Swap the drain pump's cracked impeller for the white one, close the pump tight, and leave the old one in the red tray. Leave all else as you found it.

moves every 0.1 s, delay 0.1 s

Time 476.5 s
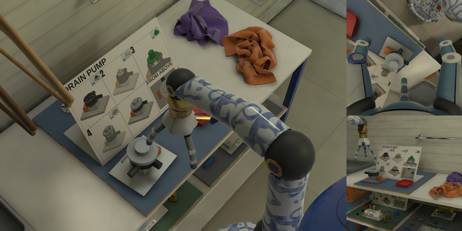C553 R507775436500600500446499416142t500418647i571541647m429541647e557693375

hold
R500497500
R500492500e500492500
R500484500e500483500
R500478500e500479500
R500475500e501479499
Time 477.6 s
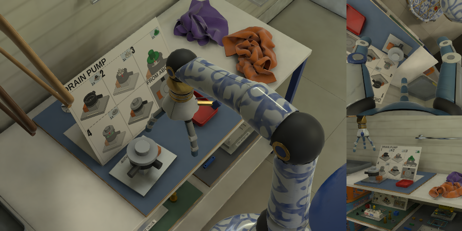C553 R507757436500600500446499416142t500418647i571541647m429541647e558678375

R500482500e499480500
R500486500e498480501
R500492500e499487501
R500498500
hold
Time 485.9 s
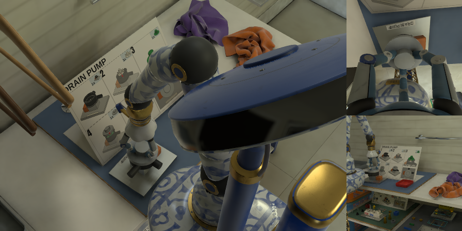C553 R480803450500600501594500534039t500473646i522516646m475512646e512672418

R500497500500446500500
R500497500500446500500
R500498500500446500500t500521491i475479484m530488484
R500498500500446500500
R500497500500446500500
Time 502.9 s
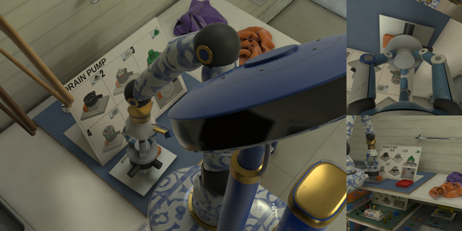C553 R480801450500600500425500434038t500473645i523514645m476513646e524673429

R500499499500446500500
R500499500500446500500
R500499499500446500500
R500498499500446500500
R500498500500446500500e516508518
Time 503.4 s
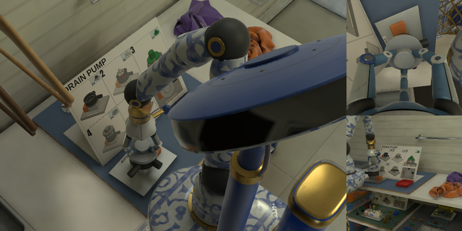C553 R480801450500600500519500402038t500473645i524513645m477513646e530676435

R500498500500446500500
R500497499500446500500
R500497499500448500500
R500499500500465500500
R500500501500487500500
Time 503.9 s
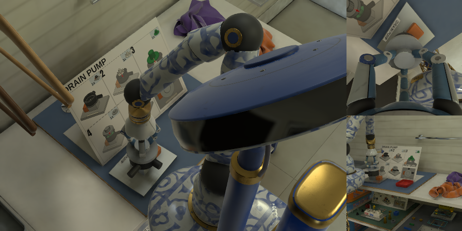C553 R480800450500600500593500462038t500473645i524513645m477513646e539681445

hold
hold
R500490500
R498481498e513499496
R488481491500499500500e506504504
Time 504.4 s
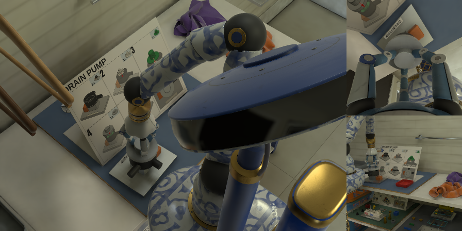C553 R480797450500600500595500468038t500473645i524513645m477513646e541682446

R475485485e489503506
R464491478500498500500
R459496473500497500500
R457505473
R458514475499498501500
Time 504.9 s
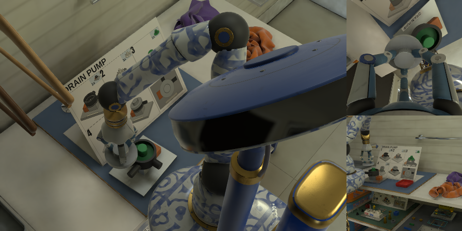C553 R463791439500600501596500471038t500473645i524512645m477513646e532683448

R462524477499497501500
R467532480500497501500
R471539483500497501500
R476542487500497501500e456524502
R481542491500497501500
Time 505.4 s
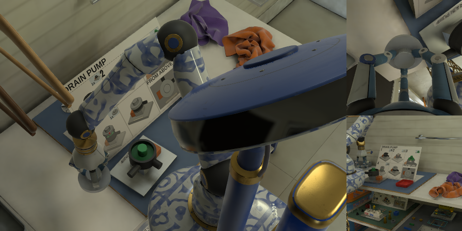C553 R444808428501600500597499476038t500473645i524512645m477513646e505694453

R486537494
R493529498500499501500
R498520500t500516494i480490491m520487489
R500514500t500505498i493496497m507495497
R500511500t500499500i501500500m500501500
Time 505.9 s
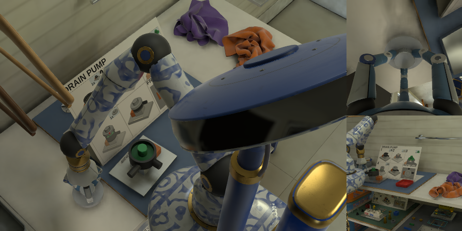C553 R438825426501600500598499479038t500473645i524513646m476513646e489705454

Rt500499500i501500500m499501500
R500501500t500499500i501501500m499501500
Rt500498500i502501500m498501500
Rt500494500i505503500m494503500
Rt500491500i507505500m492505500
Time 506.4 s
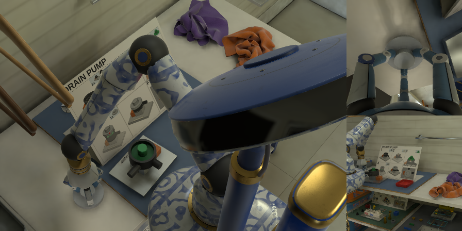C553 R438827426500600500598500479044t500470646i527514646m474514646e488707454

Rt500494501i505504501m494504501
hold
R500498500
R500489500i500501500
R502478501t500503500i497499500m503499500
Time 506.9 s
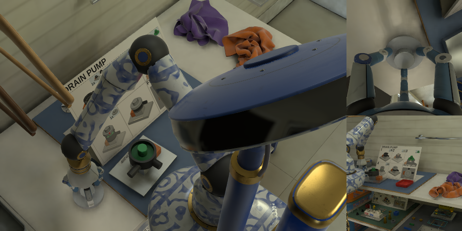C553 R438826426500600500598500479059t500463647i533518647m467519647e488706454

R510469507t500505500i495498500m505497500
R517462513t500505500
R524460516500500500500t500505500i496497500m505497500
R528461519t500503499i497498499m504498499
R531463520t500509497i488493496m512493496
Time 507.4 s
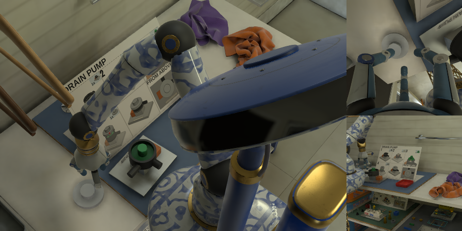C553 R447807432499600500598501479047t500469647i528516647m473516647e503694453

R534466520t500502499i498499499m503499499e551479493
R539474522t500506498i492495497m508495497e551484492
R542484524t500497502i504503502m495503502e550489493
R543494524e548500503
R540501523t500496502e546510511
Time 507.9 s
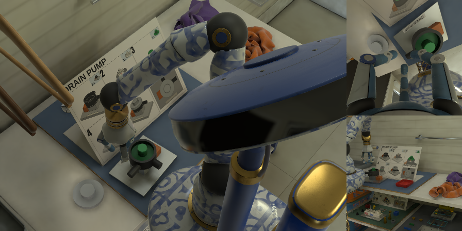C553 R468793443499600501598501479035t500473645i522513645m479512645e531683447

R531505518e536513513
R521507512e521509509
R510505506e508504503
hold
R500500500
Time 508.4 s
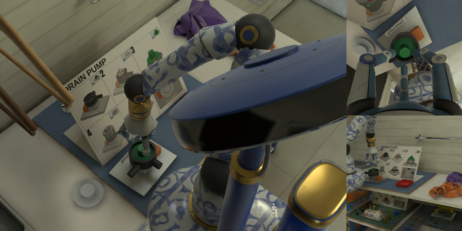C553 R480796450500600500598500479042t500471647i525515646m475515646e548687451

hold
hold
hold
R501507500
R501513500
R500514500
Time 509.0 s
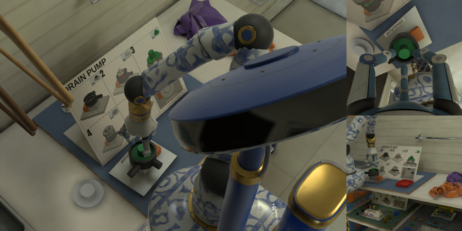C553 R480798450500600500598500479043t500471647i525515646m475515646e547688452

R500513500t500503500i498499500m502499500
R500512499t500508500i494496500m507496500
R500510499t500512500i490494500m510494500
R500506500t500503499i496497499m504498499
Rt500510496i487492494m513492494
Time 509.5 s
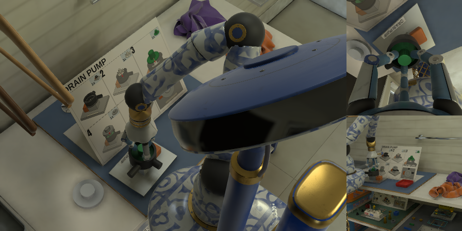C553 R480804450500600500598500479028t500479647i519512647m481511647e543690455

Rt500516492i479488488m520488488
Rt500520490i476486485m524486485
Rt500515493i482490490m517490490
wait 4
R500500501
hold
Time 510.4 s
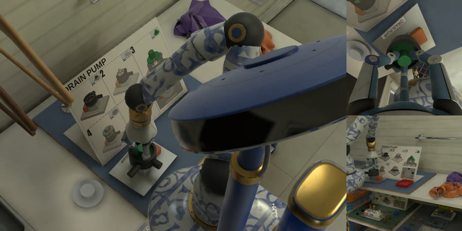C553 R480805450500600500598500479023t500480645i518510645m483509645e543690456

hold
R500499500
hold
R500495500
R500486500
R503480504500501500500
R508480510500503500500t500516493i481488489m518489490
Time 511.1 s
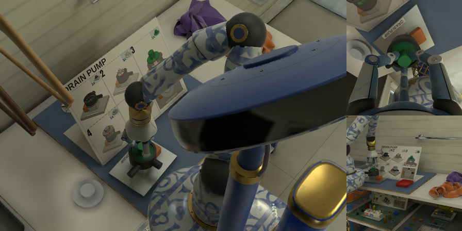C553 R480802450500600500598500479023t500480645i518510645m483509645e544689454

R514483519500506500500t500518491i478487487m520488488e528503497
R522487530500508500500t500520489i476486484m523486485e536512502
R527494537500509500500t500521488i475485483m524485484e533512500
R529502539500510499500t500521489
R527512538500510499500
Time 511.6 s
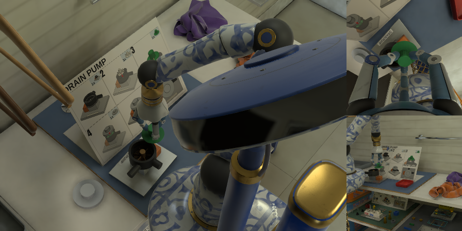C553 R490794463499600500595501468023t500481645i517510645m483509645e560691451

R525521535500510500500
R521530530501510500500
R516538524501510499500
R510540517501510499500
R506538510501508500500
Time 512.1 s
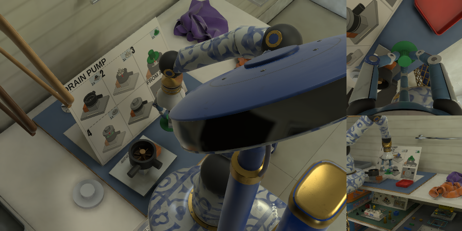C553 R503807480500600499587500450023t500481645i517510645m483509645e566699456

R503531505501506500500e495517515
R500522501501504500500
R499515500501502500500t500511495i486492493m513492493
R500512499t500499500i499500500m501500500
R500508499i501500500m499500500
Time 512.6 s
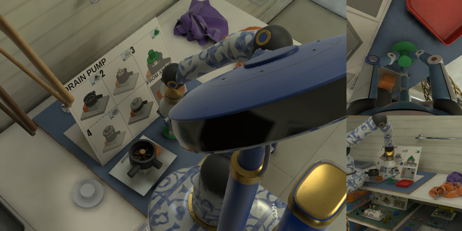C553 R504822483500600500581500441023t500481645i517510645m483510645e564707464

R500503500t500499500i501501500m499501500
Rt500499500i501501500m499501500
Rt500498500i502501500m498501500
Rt500493500i506503500m494503500
Rm494503500
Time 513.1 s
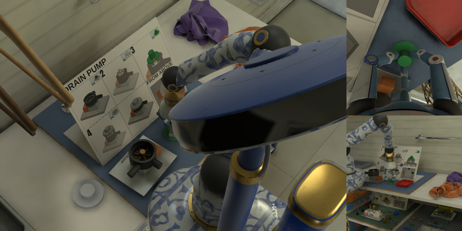C553 R504824483500600500581500441029t500478646i520512646m481511646e563708465

Rt500495501i504502501m495503501
Ri502501501
R500495500t500499501
R500486500
R498476496t500505500i496498500m504498500
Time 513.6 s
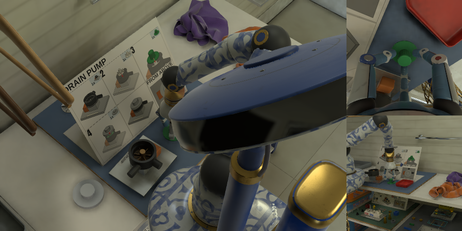C553 R504823483500600500581500441042t500471647i525514647m475514647e563708464

R495468491
R491464485t500506500i495498500m504498500e502479482
R487464479t500505500i495497500m504497500
R482467474t500502500i498499500m502499500
R478470471t500506498i492495497m508495497
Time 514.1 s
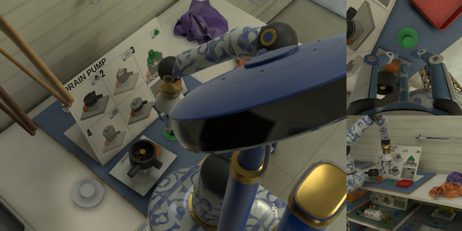C553 R501806477500600501581501441031t500477647i521512647m479512647e563696455

R476477468t500501500i498499500m502499500
R474485465t500505498i495497498m505497498
R473494465t500508497i490494496m509495496
R475502466t500499501i501501501m499501501
R480507472t500496502
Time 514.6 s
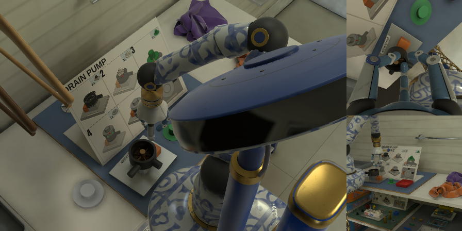C553 R487796459500600501581500441016t500484645i514508645m486508645e553687449

R486510481
R492508489
hold
R500501499i501500500
R500500500499501500500
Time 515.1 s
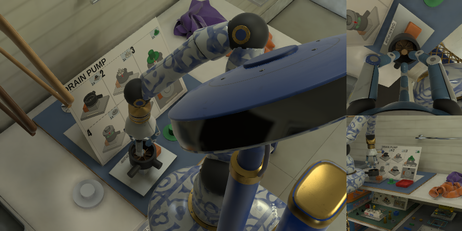C553 R480799450500600500581500441024t500480647i517510647m483510647e544686451

hold
hold
R501507500
R500513500
R499513500
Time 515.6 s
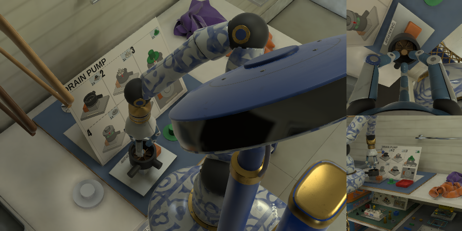C553 R480801450500600500580499440024t500480647i517510647m483510647e544687452

R500511500t500503500i498499500m502499500
R501510500t500506500i496498500m504497500
R500510500
R500507500t500506500i496497500m504497500
R500503500t500501500i496497500m505498500
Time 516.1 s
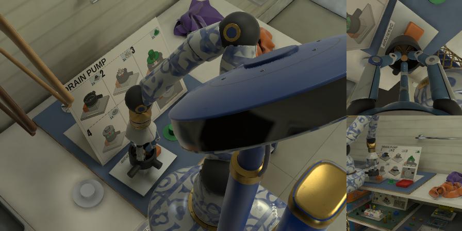C553 R480807450500600499580499440017t500484647i515509647m485508647e540690456

Rt500502499i499499499m502499499
Rt500510494i488493493m512493493
Rt500519489i478488485m521488485
Rt500524486i472484479m527484479
R500498500
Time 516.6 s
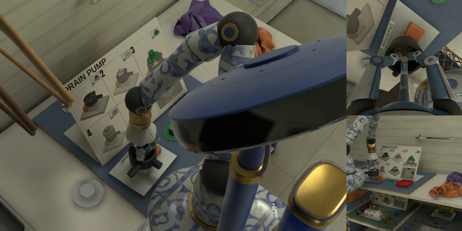C553 R480808450500600500580500440012t500486646i513507646m488507646e539690456

R500491500
R500483500t500522487m526485481
R500479500
R501478501
R507480509500505500500e519495490
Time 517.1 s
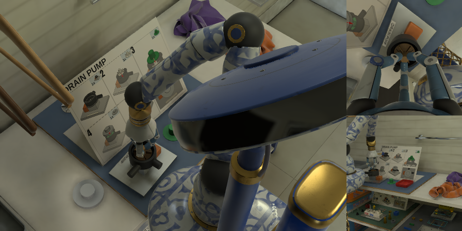C553 R480802450500600500580500440011t500487646i512508646m488507646e543687452

R514484518500512500500
R522487527500517500500
R527489534500521500500
R530494538500522500500
R530501539500522500500
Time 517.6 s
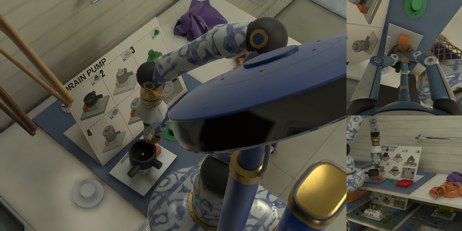C553 R490793461499600500563500423011t500487646i512508646m488507646e555684445

R530509538501523499500
R529515537501523499500
R528518537501523499500
R529518537501523499500
R528518537501523500500i474483480
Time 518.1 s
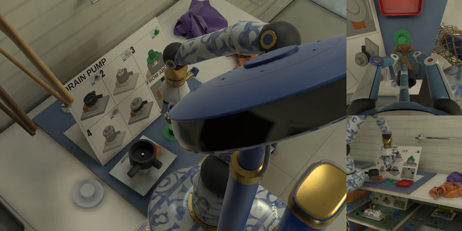C553 R506798482500600500524500403011t500487646i512508646m488507646e562688446

R528518537501522500500
R527518535501521499500e507516514
R524517531501520499500e506516514
R518515524501516499500
R512512517501511499500
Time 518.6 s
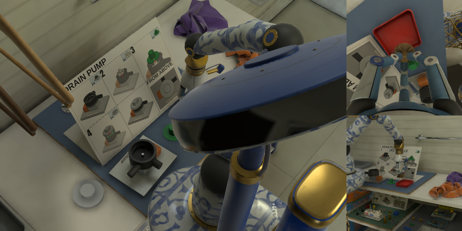C553 R522808501499600499483499401011t500487646i512508646m488507646e567697454

R505507509501506499500
hold
R500500500
hold
R500502500
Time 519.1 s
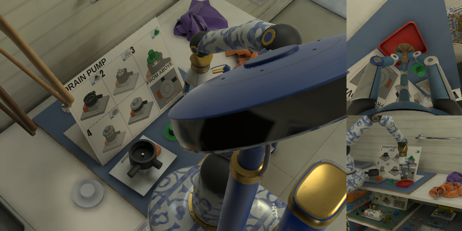C553 R525811506500600500473500404011t500487646i512508646m488507646e567699456

R500510500
R501518501
R501519502i474482479
R501517502t500517491i480486486m520489487
R500514500t500506497i493495496m507496496
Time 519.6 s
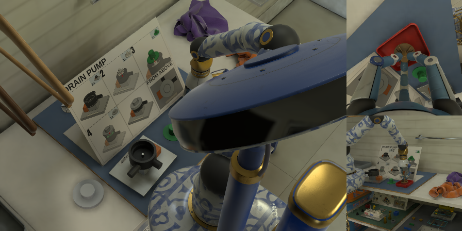C553 R526818506500600500473500404011t500487646i512508646m488507646e566703459

R500511500t500499500i500501500m499500500
Rt500499500i501501500m499501500
R500501500t500498500i501501500m499501500
Rt500498500i502501500m499501500
Rt500494500i505502500m495503500
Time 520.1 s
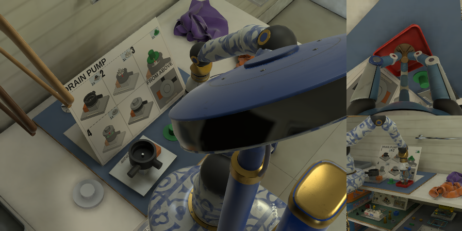C553 R526823506500600500473500404016t500485646i514509646m486508646e566705461

Rt500494500i506503500m494503500
Ri504502500m495503500
R500498500
R500489500t500499500
R498478500500501501500
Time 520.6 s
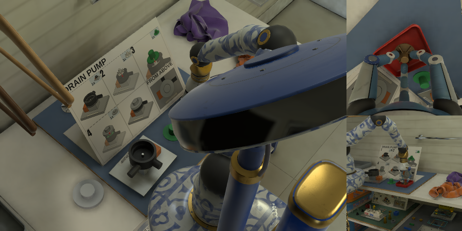C553 R526822506500600500473500404028t500478646i519512646m481511646e566705461

R491468500500508500500
R482461502500515500500e490481488
R474458503500518500500
R471457503499520500500
R469458503499520500500
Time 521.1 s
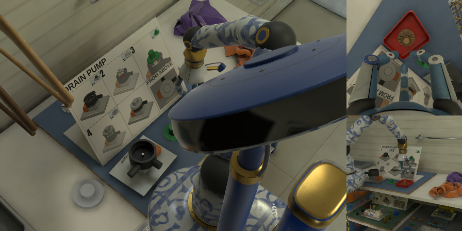C553 R518804507500600501455501411029t500478646i519512646m480511646e561695455

R468459503499520500500
R467460504500520501500
R466460504500520501500
R465462504500520500500
R464463505499520500500
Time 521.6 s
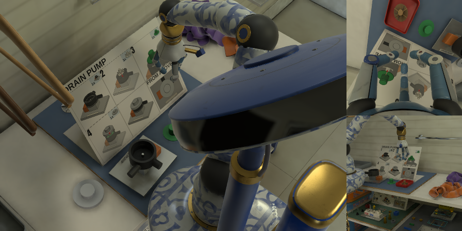C553 R500781509500600501424500435029t500478646i519512646m480511646e548687451

R462465506499520501500e477501505
R461466506500520501500e476503507
R459469506500520500500e472506508
R457473507500520500500
R454478509500520500500
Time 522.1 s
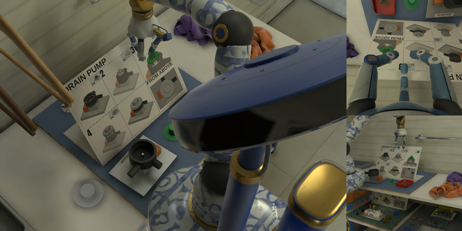C553 R479762512499600500405499468029t500478646i519512646m480511646e534687453

R452482509501520500500
R450490509501520500500
R449499509501520501500
R450511508501520501500
R453520505501520500500
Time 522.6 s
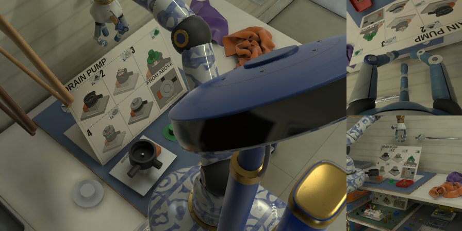C553 R452753517499600499400499507029t500478646i519512646m480512646e510699461

R457530502501520500500
R461537500501520500500
R468542498501520500500
R472546495502520501500
R476547494502520501500
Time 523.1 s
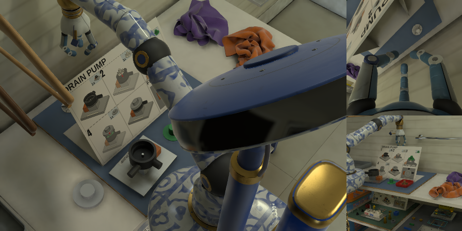C553 R430770518500600499410500544029t500478646i519512646m480512646e488718462

R479548492501520501500
R481549492501520501500
R484549491501520501500
R486547491500519501500e493520502
R488544491500517501500
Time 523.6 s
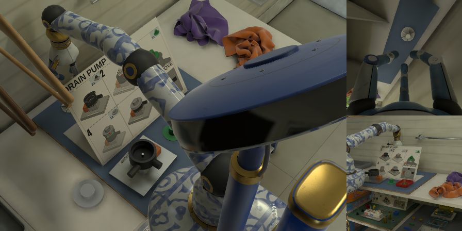C553 R418796513499600501434499575029t500478646i519512646m480512646e482728462

R492535494501514501500
R496525496501510500500
R498513498500505500500
hold
hold
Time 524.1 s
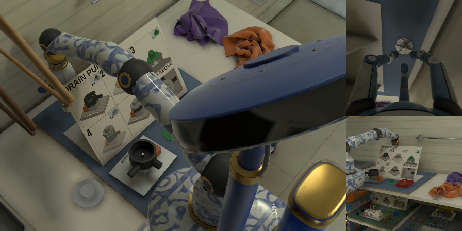C553 R414813510500600501453499588029t500478646i519512646m480511646e479736462

hold
R501509501
R501517501500500501500
R500517501
R501515500t500502500i499499500m501499500
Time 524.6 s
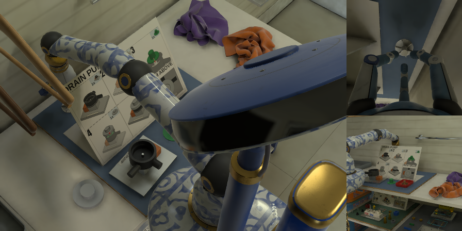C553 R414817511499600501453498588029t500478646i519512646m480512646e479737462

R500514500t500504500i497498500m503498500
R500512500t500504500
R500507500t500504500i497498500m503498500
Rt500504500i496498500m503498500
Rt500504500i496498500m503498500
